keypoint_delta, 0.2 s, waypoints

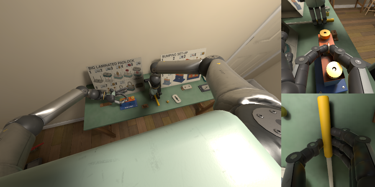R 132 727 402, 14 99 -9, -95 11 -28, 12, tips 0 -17 145, 23 13 146, 0 13 146, -23 12 147. L -115 646 346, 94 34 4, 2 4 -100, 0, tips 0 10 145, 23 -82 143, 0 -6 147, -23 -82 143. Base. Head -16 58. Camera 1600, 0 85 52, 100 0 0

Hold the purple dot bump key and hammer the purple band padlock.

R493501498499498499522497506t500522490i500488495m500488495r500490496 L499500501501500499501500499t500492497i500500500m500506497r500500500 B500500500 E501500
